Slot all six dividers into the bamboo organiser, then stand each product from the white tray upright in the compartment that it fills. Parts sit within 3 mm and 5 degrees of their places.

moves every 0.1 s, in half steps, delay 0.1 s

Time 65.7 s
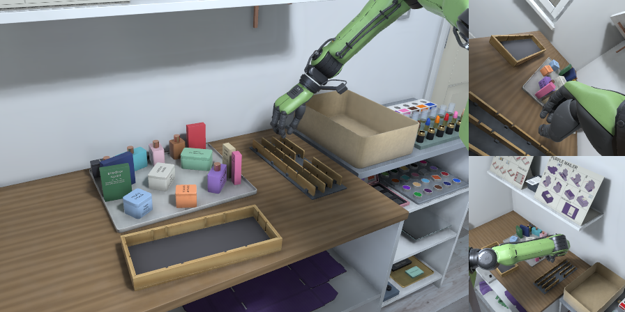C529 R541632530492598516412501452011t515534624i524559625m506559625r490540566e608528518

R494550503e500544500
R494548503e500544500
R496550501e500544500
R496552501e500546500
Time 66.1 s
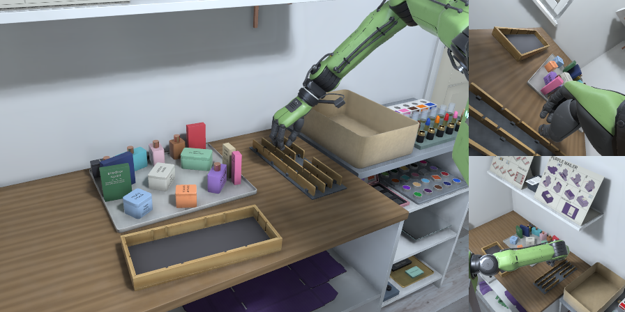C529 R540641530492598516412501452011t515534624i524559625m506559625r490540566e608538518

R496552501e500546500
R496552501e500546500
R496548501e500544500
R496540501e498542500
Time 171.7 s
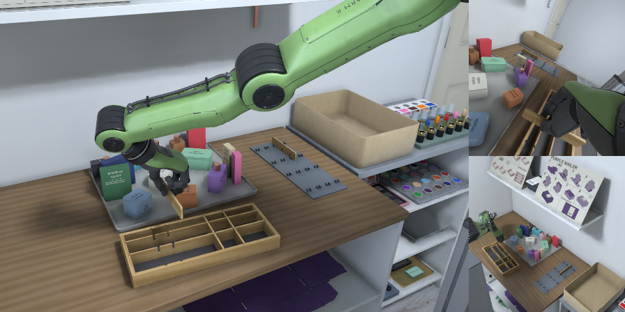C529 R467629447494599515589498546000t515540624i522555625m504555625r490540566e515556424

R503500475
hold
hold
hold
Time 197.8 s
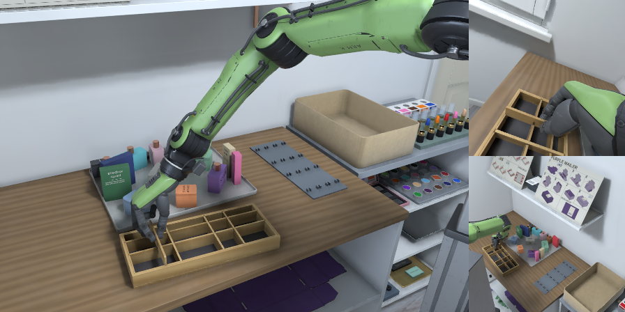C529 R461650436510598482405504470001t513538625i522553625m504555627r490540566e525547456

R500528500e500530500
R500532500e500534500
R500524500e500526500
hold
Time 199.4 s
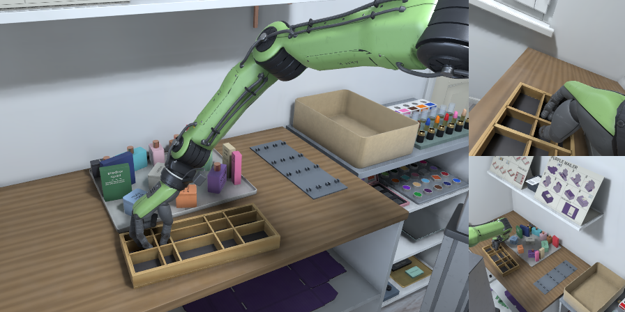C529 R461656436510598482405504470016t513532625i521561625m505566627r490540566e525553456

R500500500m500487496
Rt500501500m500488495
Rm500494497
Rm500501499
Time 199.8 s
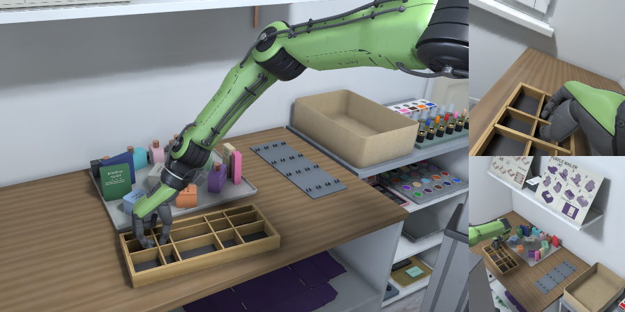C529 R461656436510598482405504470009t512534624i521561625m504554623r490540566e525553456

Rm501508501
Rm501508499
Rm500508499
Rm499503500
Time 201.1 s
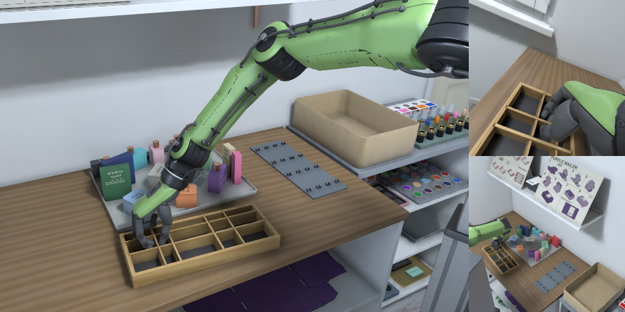C529 R461656436510598482405504470009t512534624i521561625m504556624r490540566e525553456

Rm499503500
R500498498m499499500
R500486500m499496501e500488500
R500470500m499494501e500470500
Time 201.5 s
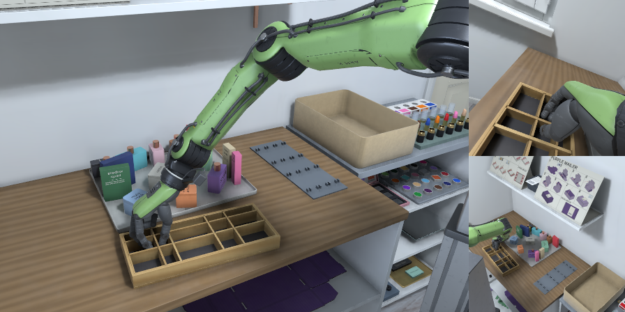C529 R461656436510598482405504470012t512534624i521561625m504562623r490540566e525553456

R502454500m500494500e496454499
R502444500m500499500e493446497
R502444500t501500500m501503500e494446499
R502448500m500504501e496450499
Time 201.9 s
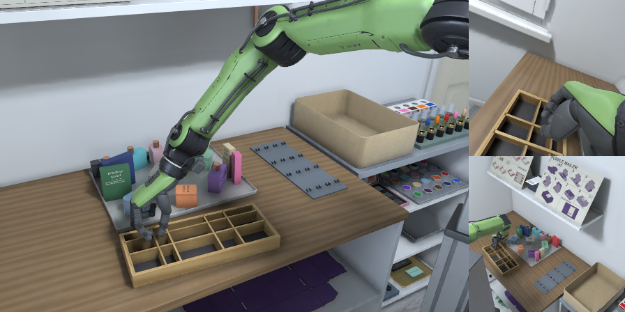C529 R461648436510598482405505470009t512534624i521561625m504556624r490540566e525544456

R504452499m500503501e500454500
R504460499e507464503
R504476499e509480502
hold
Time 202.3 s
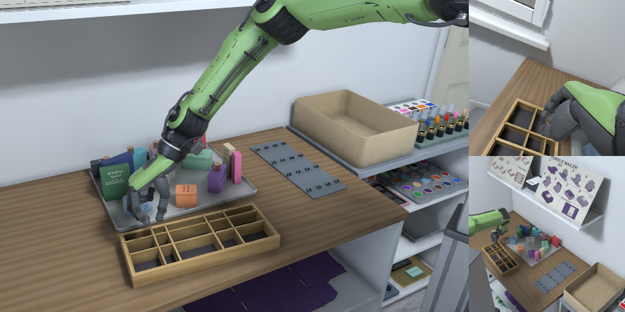C529 R461638436510598482405504470011t513534624i521561625m504560625r490540566e525534456

hold
hold
hold
hold
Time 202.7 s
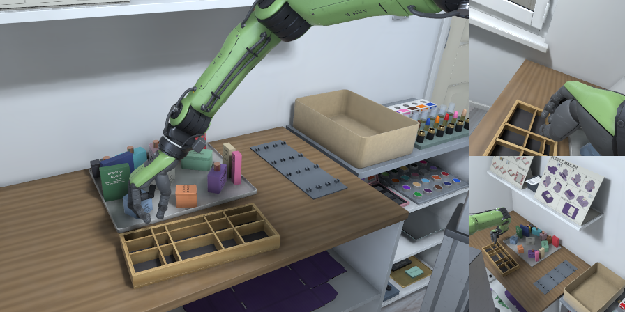C529 R461637436510598482405504470011t513534624i521561625m504561625r490540566e525534456

B500500496
B501500485
B503500469
R501502504 B504500453
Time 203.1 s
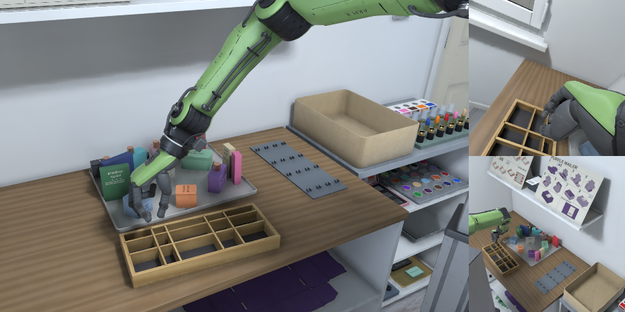C529 R462637438509598482404504471011t513534624i521561625m504561625r490540566e526534457

B505500442
B506500433
R500500502 B507500428
B507500426
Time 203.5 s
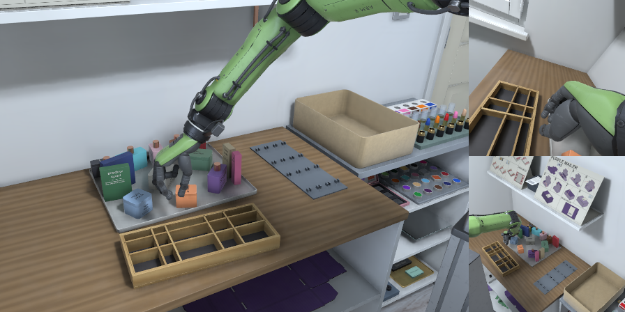C529 R472637462506598481401504487011t513534624i521561625m504561625r490540566e538534470

R500500500 B506500428
B506500433
B505500442
B504500454
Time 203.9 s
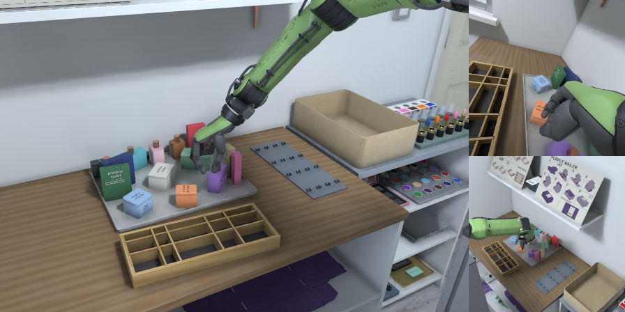C529 R490637490502598480400504508011t513534624i521561625m504561625r490540566e557534483

R497498496 B503500468
B502500483
hold
R497500496
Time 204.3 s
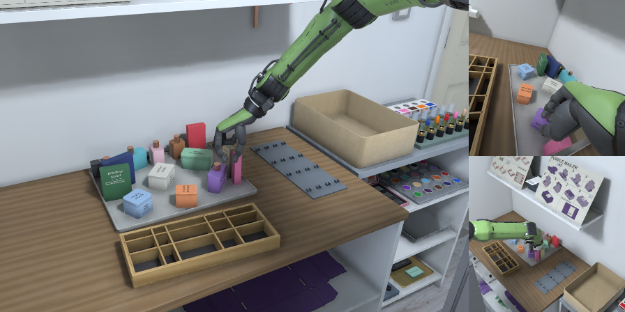C529 R501637502500598480402504519011t513534624i521561625m504561625r490540566e567534488

hold
hold
hold
R482490510512504498500t502494500i503504500m502505500
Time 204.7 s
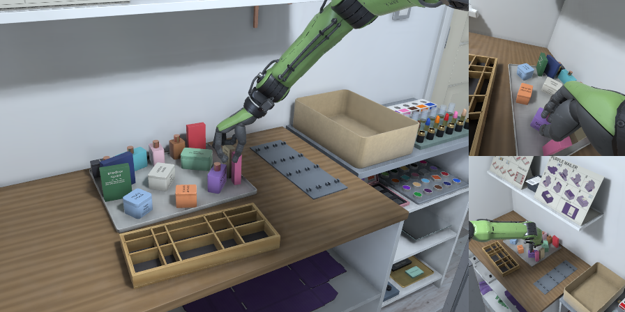C529 R501637501500598480402504519011t513534624i521561625m504561625r490540566e567534488

R463478519524508497500t502485500i503513500m503513500
R455472519528510499500t501482500i502517500m502517500
R462476514524510499500
R477484509515506501500
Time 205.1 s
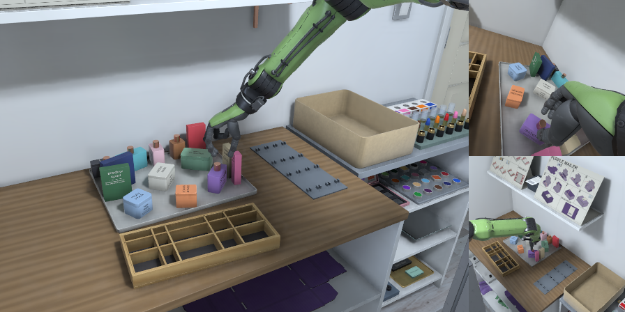C529 R495633505500600493403502524034t515523625i524572625m506572625r490540566e562529489

hold
R502498502502500500500
hold
R500500498
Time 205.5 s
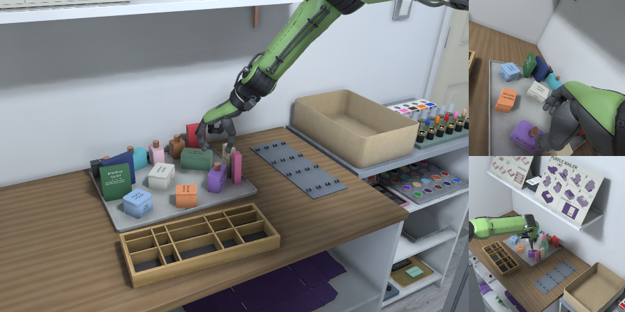C529 R492631506500600500404500526048t514516624i524579625m506578625r490540566e559526488

hold
R500510498e502510500
R500524500e500526500
R500542500e504544499
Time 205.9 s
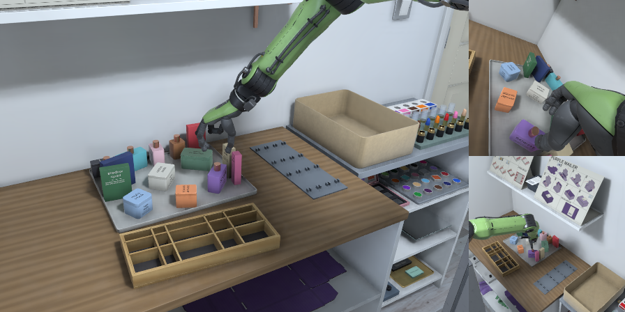C529 R492632506500600500403500526048t515515624i524579625m506578625r490540566e559527489

R498552500e510556500
R498558500e514562499
R498554500e510558500
R498548500e502548500
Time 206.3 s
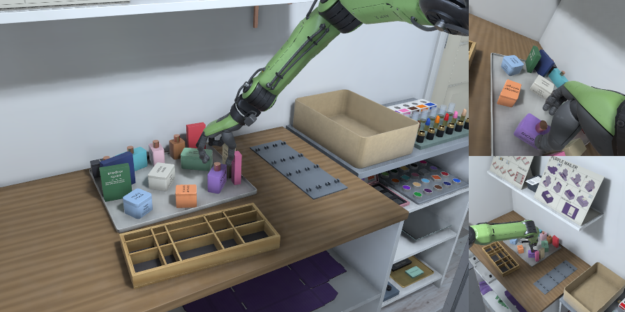C529 R492642506499600500403499526048t515515624i524579625m506578625r490540566e561538489

R498536500e488532500
R496520501e486514501
hold
hold
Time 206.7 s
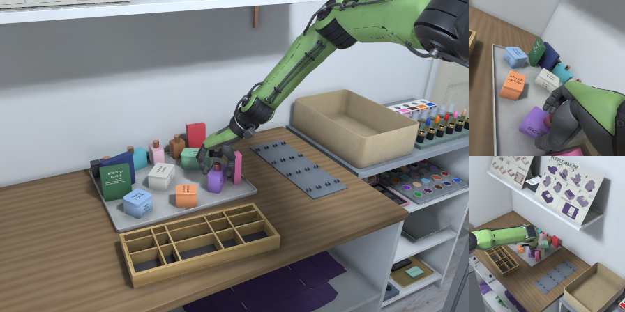C529 R492650506500600500403500526048t515515624i524579625m506578625r490540566e559545488

hold
hold
Rt501503500i498498500m498497500
Rt502509500i498497500m498497501
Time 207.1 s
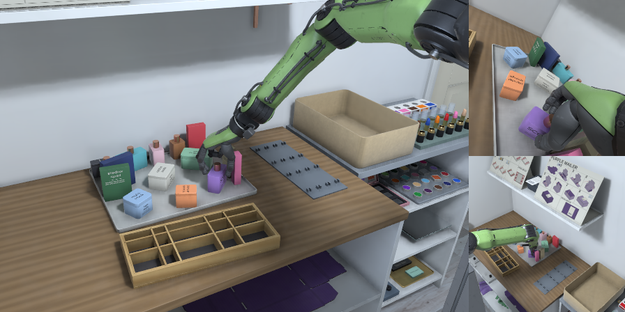C529 R492650506500600500403500526048t515515624i524579625m506578625r490540566e559545488

Rt502509500i498497500m498497501
Rt501508500i499497500m499496500
Rt501507500i499496500m500495500
Rm500495500
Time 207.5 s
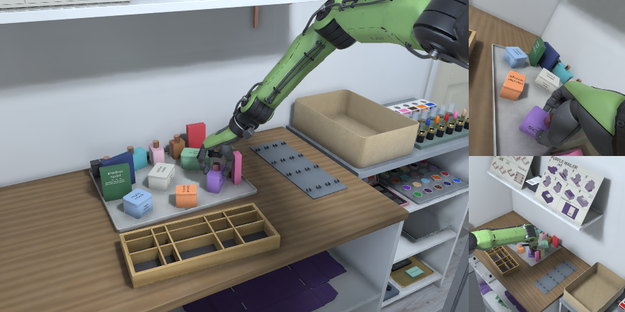C529 R492650506500600500403500526037t516523625i521575625m504575626r490540566e559545488

Rt500506499i500496500m500495499
Rm500495499
Rt499505499
hold
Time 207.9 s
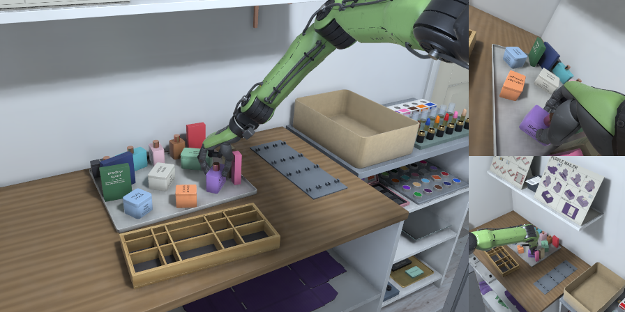C529 R492650506500600500403500526032t517525625i521573626m504572626r490540566e559545488

hold
Rt499505499i500498500
hold
R502502500
hold
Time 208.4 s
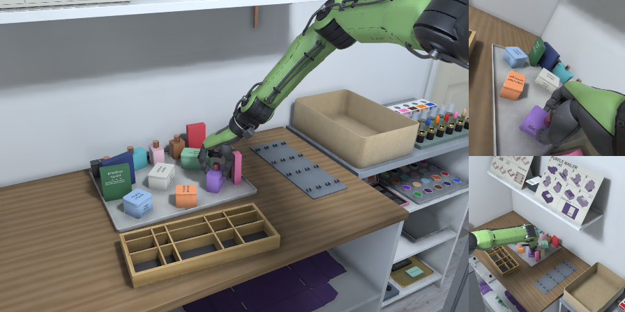C529 R492650506500600500403500526032t516525625i521572626m504572626r490540566e559545488

hold
R502500500
R502492500e500492500
R500478500e500480500
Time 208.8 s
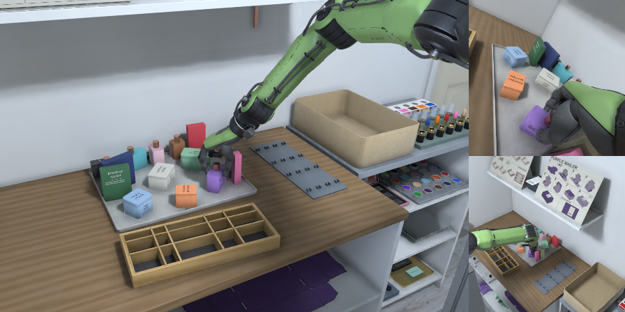C529 R492650506500600500403500526032t516525625i521572626m504572626r490540566e559545488

R500462500e500464500
R502450498e494450499
R502438498e485438499
R502440498e487442498
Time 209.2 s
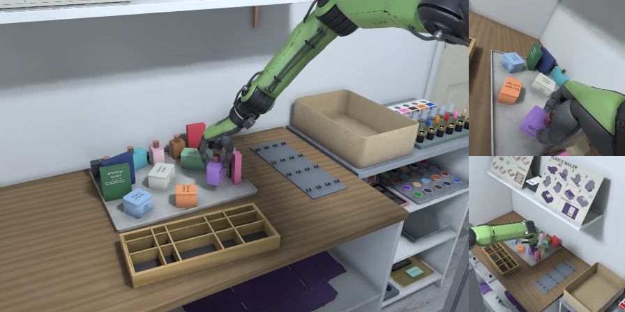C529 R492642506501600500404501526032t516525625i521573626m504572626r490540566e559538489

R502446498e494448499
R504450499e500454500
R504448499e498454500
R504448499e498454500
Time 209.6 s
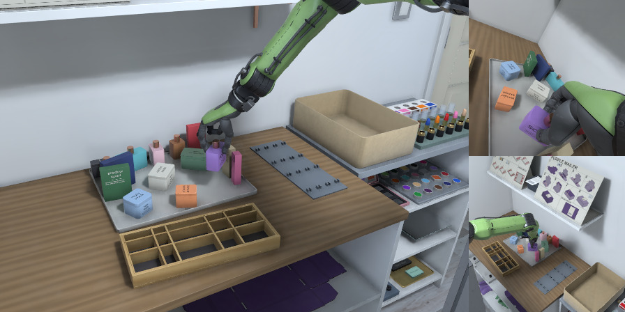C529 R491631506502600500404502526032t516525625i521573626m504572626r490540566e558526488

R504450497e500454500
R504456497e506462501
R504468497e513476502
hold
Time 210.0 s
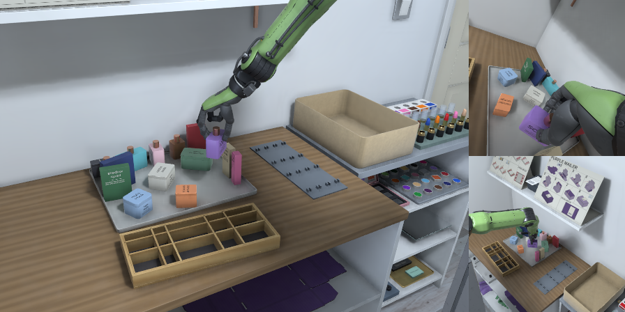C529 R492622506501600500403501526032t516525625i521573626m504572626r490540566e558517488

hold
hold
hold
hold
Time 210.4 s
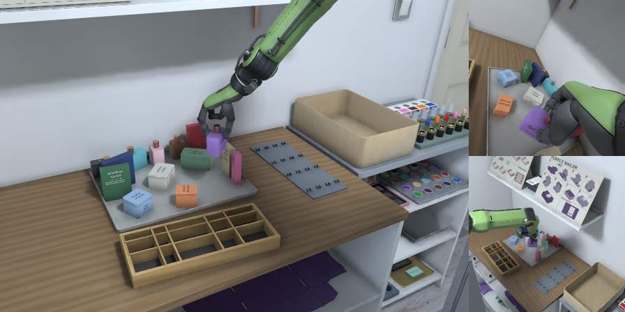C529 R492621506500600500403500526032t516525625i521573626m504572626r490540566e559516489

R502504487500504502500
R502510471503508504500
R507518452503516506500
R510520437505524507500
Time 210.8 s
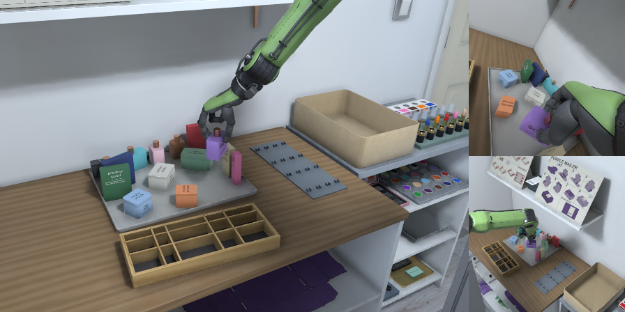C529 R492623502499600501405498530032t516525625i521573626m504572626r490540566e560517489

R518522427504530507500
R526520424502534508500
R534520422499540506500
R537520419499544504500
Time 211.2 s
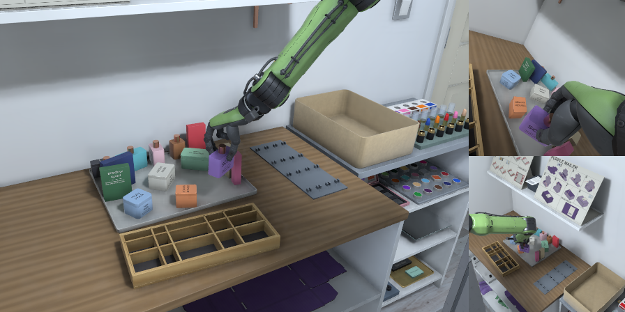C529 R497628487494600504414493551032t516525625i521573626m504572626r490540566e567525488

R541520417496548503500
R540520415494550499500
R541522419493550495500
R538520425492546491500
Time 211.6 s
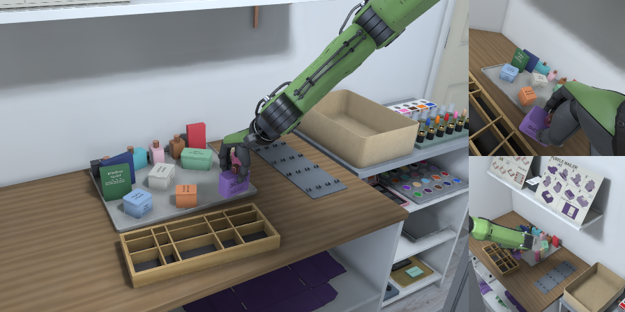C529 R505632470494600502438494578032t516525625i521573626m504572626r490540566e578543481

R531516439494534491500
R520510457495522493500
R512504477497510496500
hold
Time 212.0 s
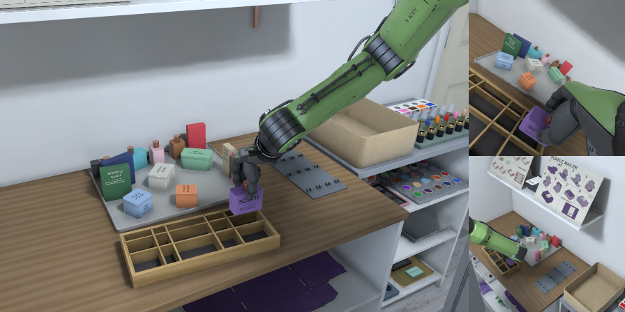C529 R511635459499600499457500590032t516525625i521573626m504572626r490540566e582556470

hold
hold
R500502498
R500510498e500512498
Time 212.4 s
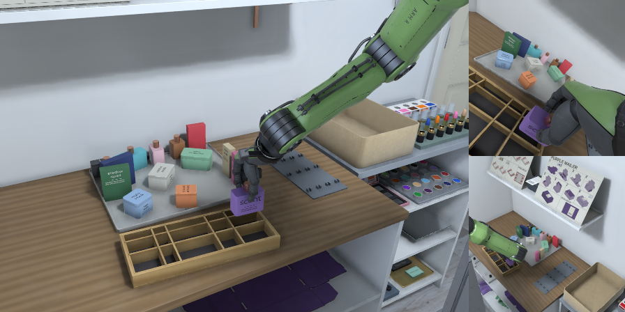C529 R511635458500600499457501590032t516525625i521573626m504572626r490540566e582557470

R500522500e500524500
R500528500e500532500
R500524500e500528500
hold
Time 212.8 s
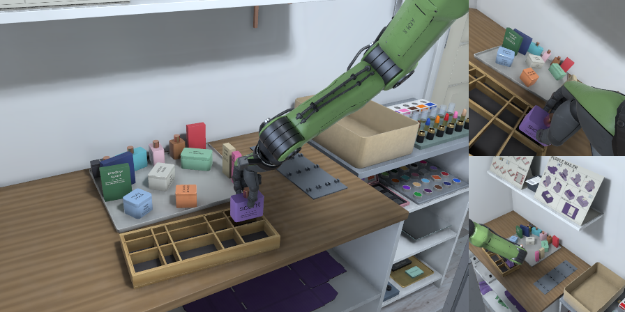C529 R511640458500600499457501590032t516525625i521573626m504572626r490540566e582561469

hold
R502498498500502500500
hold
R500500500500500500500
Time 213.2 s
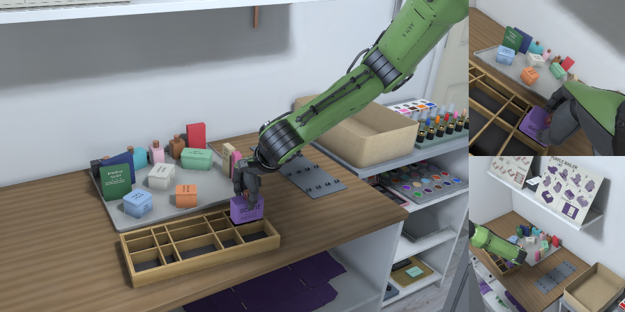C529 R511641458500600499458501591032t516525625i521573626m504572626r490540566e582563469

hold
R500498500
R500496500
hold
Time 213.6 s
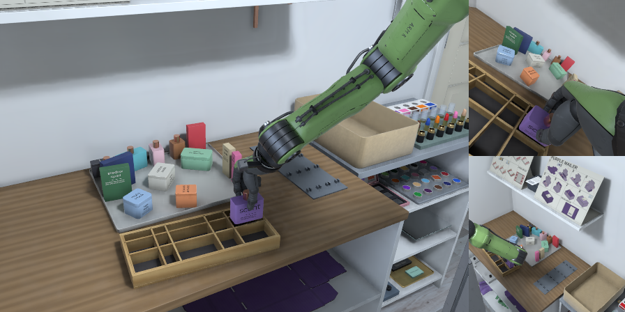C529 R511641458500600499457501590032t516525625i521573626m504572626r490540566e582563469

hold
hold
R500504500
R500512500e500514500
R500518498e498520500
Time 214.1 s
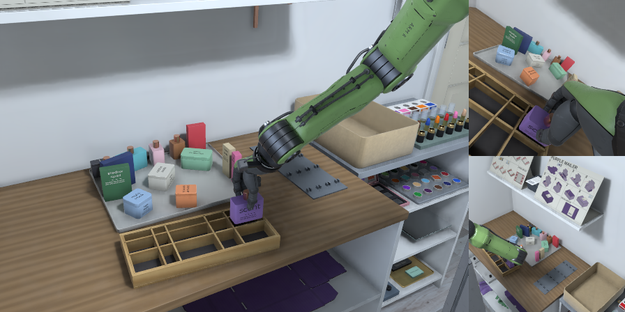C529 R511641459500600499457501590032t516525625i521573626m504572626r490540566e582563469

R500512498e498518502
Re500508502
hold
hold
hold
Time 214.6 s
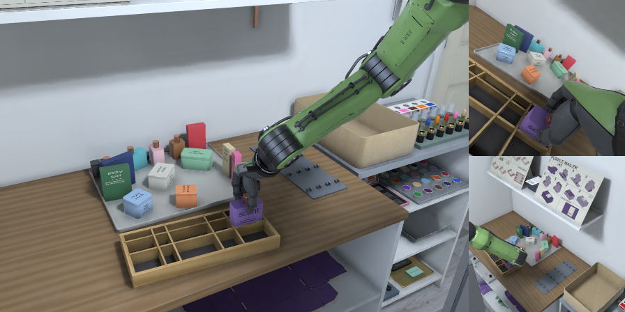C529 R511643459500600499457500590032t516525625i521573626m504572626r490540566e582566470

R500502500
R500512500e500512500
R500524500e500526502
R502532498e500536502
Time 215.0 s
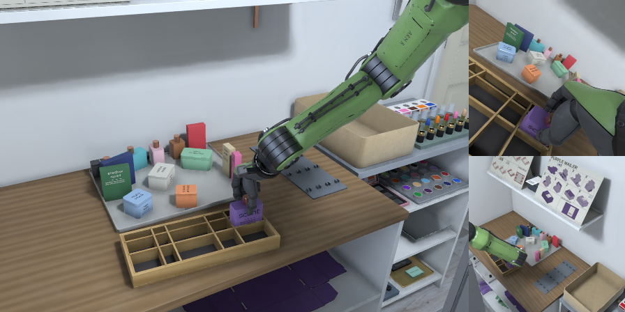C529 R511645459500600499457501590032t516525625i521573626m504572626r490540566e582566469

R502526498e500530502
R500512498e500518502
hold
R500500500
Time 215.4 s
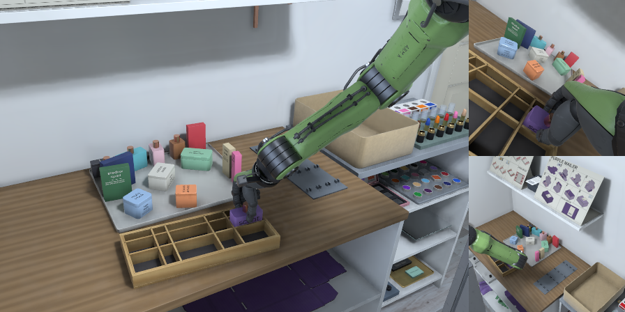C529 R511649458500600499457500590032t516525625i521572626m504572626r490540566e582572470

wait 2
Rt498491500i500505500m500504500
hold
Rt498489500
Rt499496500i500501500m500503500
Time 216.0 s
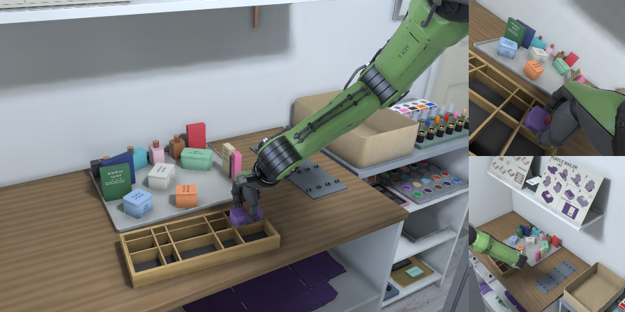C529 R511649459500600499457500590041t515519625i521576626m504574626r490540566e582572470

Rt500501500
Rt500504500
Rm500500499
hold
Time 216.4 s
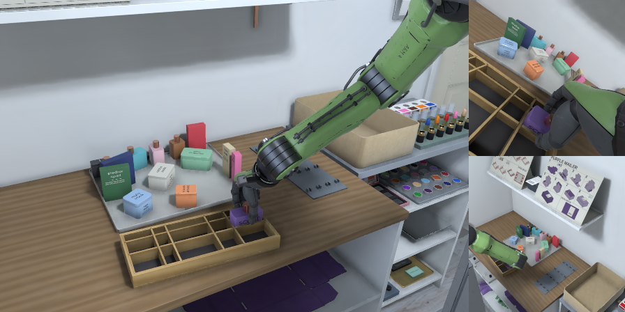C529 R511649459500600499457500590045t514517625i521577626m504577626r490540566e582572470

hold
R500496500
R500482500e500484500
R500466500e500464500
R500454500e500454500
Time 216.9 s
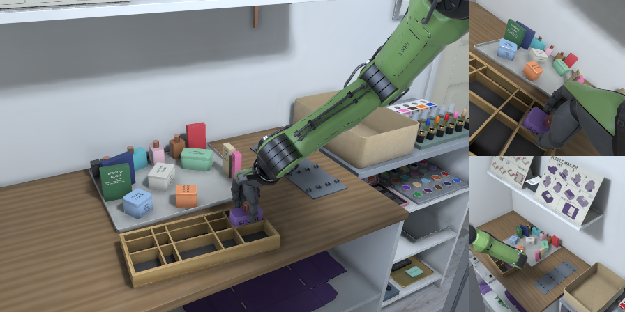C529 R511647458500600499457500590043t514518625i521577626m504576625r490540566e582571470

R500452500e500452500
R500458500e500458500
R500474502e500476502
hold
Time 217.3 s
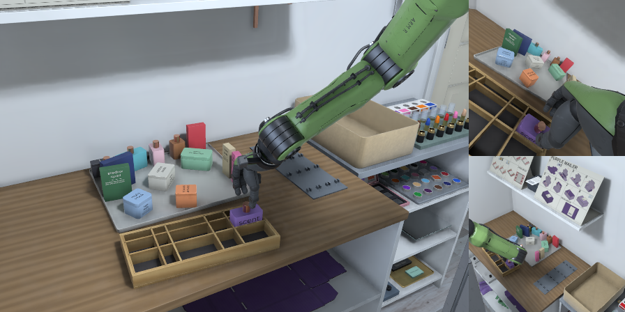C529 R511638458500600499457500590043t514518625i521577626m504576625r490540566e582561469

hold
hold
hold
B501500499
B507500492
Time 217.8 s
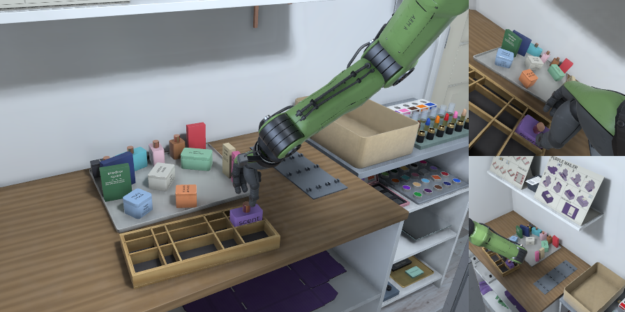C529 R511637459500600499457500590043t514518625i521577626m504576625r490540566e582560470

B520500479
B535499464
R494502499 B548498450
B556497442
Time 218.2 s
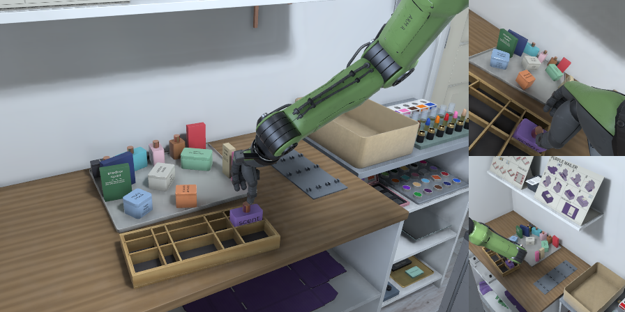C529 R509637461499600499462500593043t514518625i521577626m504576625r490540566e580560468

B560497439
R502500502500502500500 B559497442
B552497447
R502500500 B542498457
